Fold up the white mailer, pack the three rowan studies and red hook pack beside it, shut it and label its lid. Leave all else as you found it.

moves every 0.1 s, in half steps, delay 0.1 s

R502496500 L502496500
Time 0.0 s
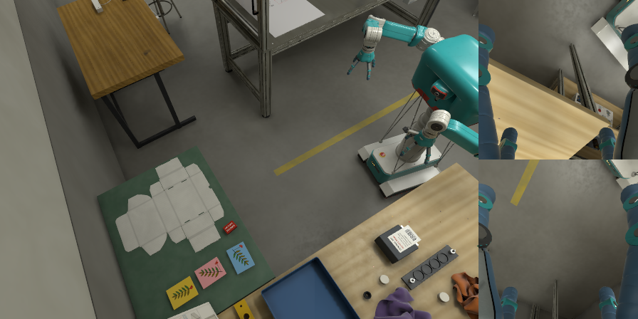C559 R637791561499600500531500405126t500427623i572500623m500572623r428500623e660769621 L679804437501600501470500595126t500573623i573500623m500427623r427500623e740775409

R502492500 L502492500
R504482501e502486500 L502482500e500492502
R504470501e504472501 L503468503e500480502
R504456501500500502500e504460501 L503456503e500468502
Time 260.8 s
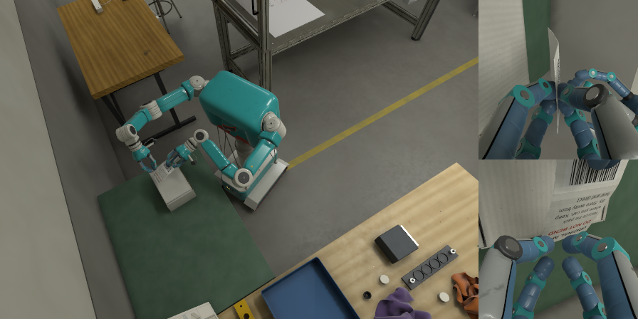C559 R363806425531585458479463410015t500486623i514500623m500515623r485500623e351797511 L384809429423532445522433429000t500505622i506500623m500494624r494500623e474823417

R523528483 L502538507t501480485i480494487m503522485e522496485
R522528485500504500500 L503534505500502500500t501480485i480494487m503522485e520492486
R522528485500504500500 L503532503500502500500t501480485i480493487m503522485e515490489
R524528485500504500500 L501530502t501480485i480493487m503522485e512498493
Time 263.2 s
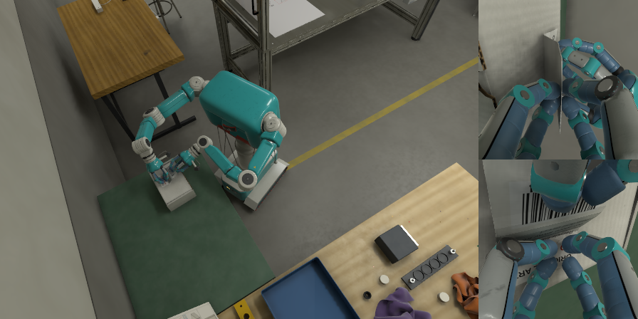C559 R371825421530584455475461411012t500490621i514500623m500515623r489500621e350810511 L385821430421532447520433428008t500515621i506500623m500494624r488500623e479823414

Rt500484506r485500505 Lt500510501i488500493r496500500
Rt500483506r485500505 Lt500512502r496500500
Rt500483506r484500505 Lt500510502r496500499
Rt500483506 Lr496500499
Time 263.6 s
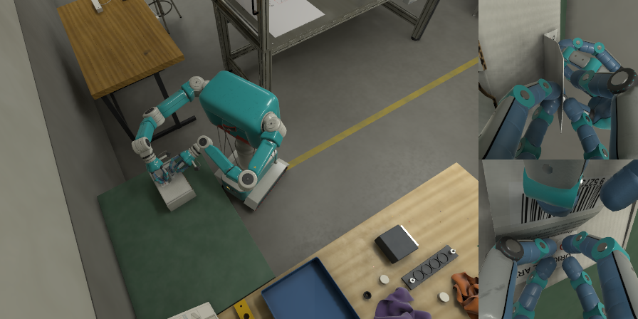C559 R371824421530584455475461411013t500488622i514500623m500515623r488500622e350810511 L385821430421532447520433428020t500527622i506500623m500495623r484500622e479823414

Rt500482506r484500505 Lr496500500
Lr494500500
Rt500482506r484500505 Lr494500501
Rt500482506 L503500503r493500501
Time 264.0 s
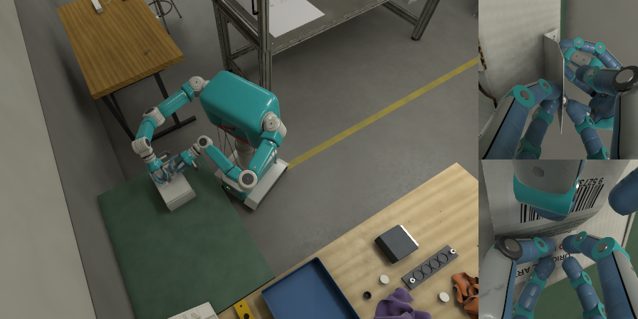C559 R371824421530584454475461411014t500487622i514500623m500515623r486500622e350810511 L385821430421532447520433428022t500529623i506500623m500495624r478500622e479823413

Rt500481506r484500506 L507502506r493500501
R497518503 L511502507r494500501e505496497
R497520503r484500506 L512502509e505494497
L516500512r497500500e505494497
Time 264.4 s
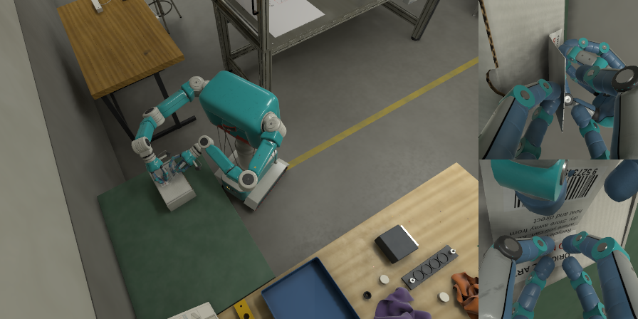C559 R371824421530584454475461412015t500486623i514500623m500515623r486500623e350809511 L387822431422533447520433429022t500530623i506500623m500494624r472500623e480822413

R495520503r483500505 L522498518e507496496
R495522505t500483505 L531494524e507498496
Rt500485505 L540492528e507498496
Rt500488504r486500504 L544492531e508484494
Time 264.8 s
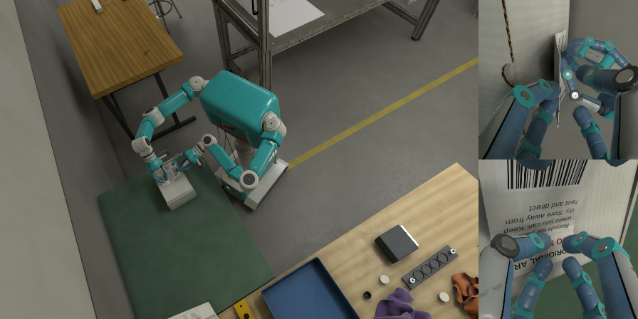C559 R372823422531584455475461411020t500482624i514500623m500515623r483500624e349809511 L392823435422533447521433429023t500530623i506500624m500493625r470500623e481822412

R490528500t500489504r487500504 L544492531e508472492
R490528500503502503500t500491503r489500503 L531492524e506476493
Rr489500503 L514496512
Rt500491503r489500503
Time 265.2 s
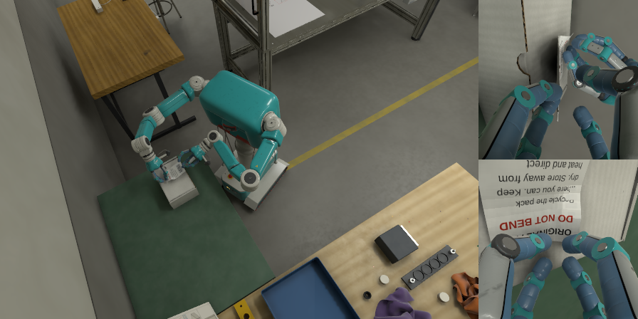C559 R371823422531584455474462411018t500483623i514500623m500515623r483500624e349809511 L398823439422532447521433429023t500530623i504500622m500493625r470500623e483818411

Rt500492504r490500503
hold
Rt500493504r490500503 L498498500
L496498499
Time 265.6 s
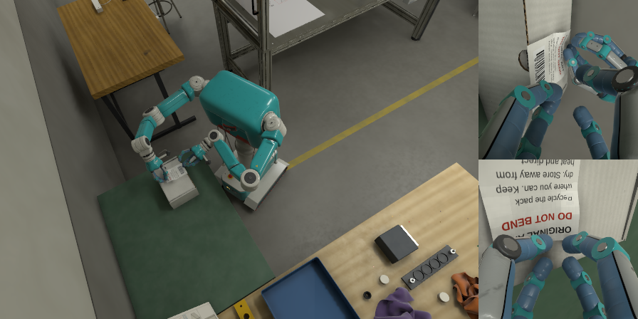C559 R371824422530584455475461411017t500484624i514500623m500515623r483500624e349809511 L398822439421532447521433429023t500530623i504500622m500494624r470500623e483818411

Rt500493503r491500503
L496500499
Rt500493502r492500503
hold
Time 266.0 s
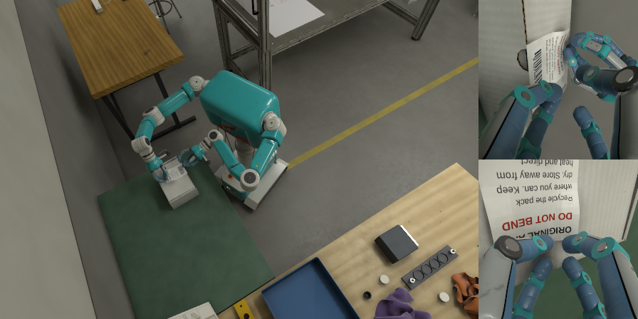C559 R371824422530584455475461411017t500485624i514500623m500515623r483500624e349809511 L398822439421532447521433429023t500530623i504500622m500494624r470500623e482818411

Rt500494502r493500503
R496524499 L507500504t500492500i514500500m500490498r508500500e503494497
R498518500504504501500 L527504515i516500500m500484500e505482495
R500512498504506501500t500494503r493500503 L535516519503500495500i517500501m500483500e508482494
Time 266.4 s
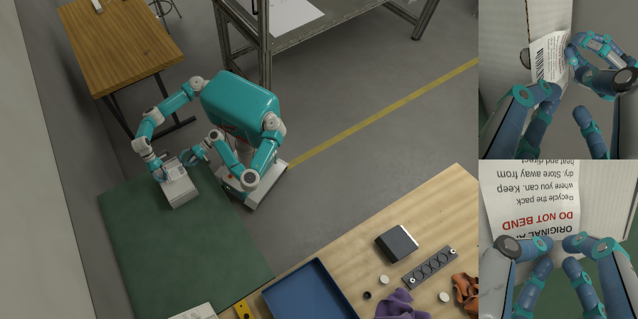C559 R371824422530584455473462411016t500485623i514500623m500515623r484500623e349809511 L401823441421532447520433429022t500524623i511500622m500489623r474500623e483816411

R502508499502506500500 L526532511509502488500m500489500e512498495
R504502501 L514544501513504482500m500495500e516512494
R504498501500502500500t500495502 L508548494513504481500m500499499e518516494
R502492500r494500502 L504550491513504479500
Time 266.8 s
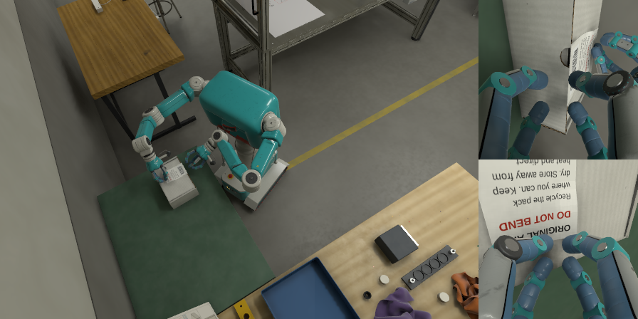C559 R371823422528584454471462412018t500483624i514500623m500515623r483500624e349809511 L405832442425545452512437423030t500522623i522500623m500478623r478500623e486817409

R500488500 L504550493513504479500
R502488500t500501500r498500501 L503540495511504482500
Rt500504498r504500498 L502518499
R501496502t500505498r506500498 L500502500502500499500
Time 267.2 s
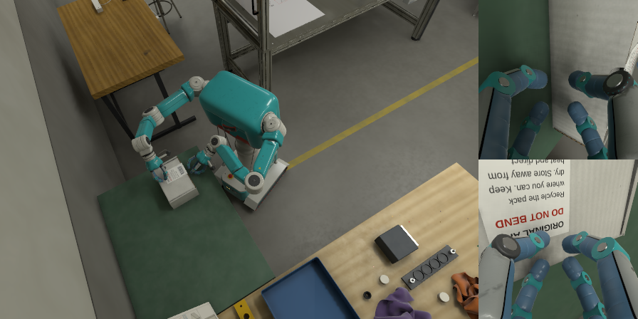C559 R371822421528585454471462412019t500482625i514500623m500515623r479500626e349808511 L405841440430557458502442418030t500522623i522500623m500478623r478500623e488820409

hold
hold
Rr502500499 L501498502
hold
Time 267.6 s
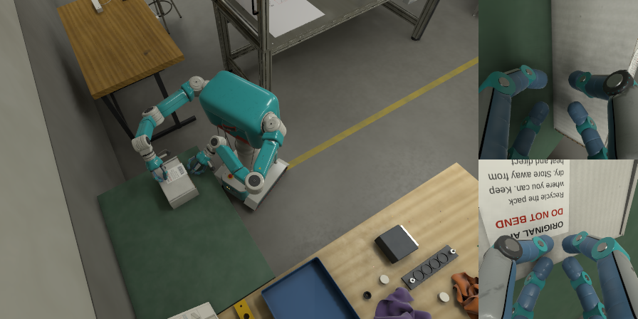C559 R371822422528584454471462412016t500485623i514500623m500515623r484500624e349808511 L405841440430557458502443418030t500522623i522500623m500478623r478500623e488820409

L503498503
L503498503
L503498503
hold
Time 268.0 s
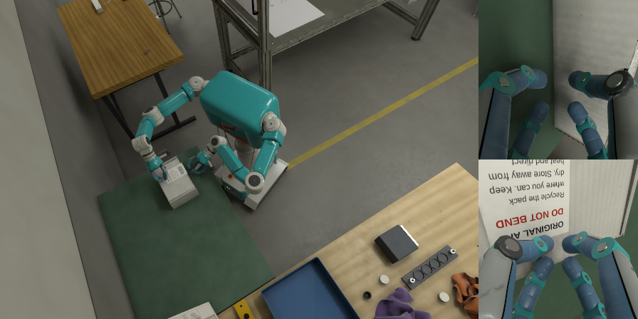C559 R371822422528584454471462412016t500485623i514500623m500515623r485500623e349808511 L406841441430557458502443418030t500522623i522500623m500478623r478500623e488820409

hold
R521506515502498500500 L491498496
R537514527 L482496491498498500500
R524518527 L482496491
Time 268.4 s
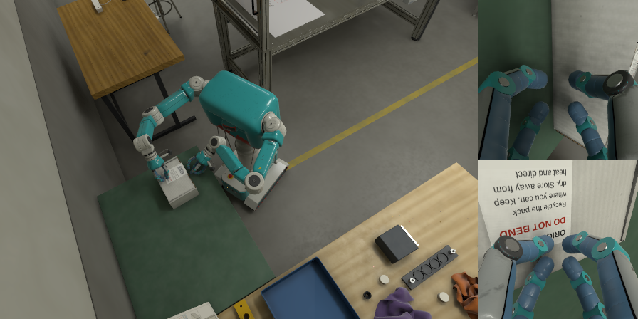C559 R375824424528585455472463412016t500485623i514500623m500515623r485500623e348810512 L404841440430557457503442418030t500522623i522500623m500478623r478500623e487820409

R505518520 L485496492498498500500
R512516517 L493498496
R524512520t500495502
R534510523502498500500t500493503r495500503
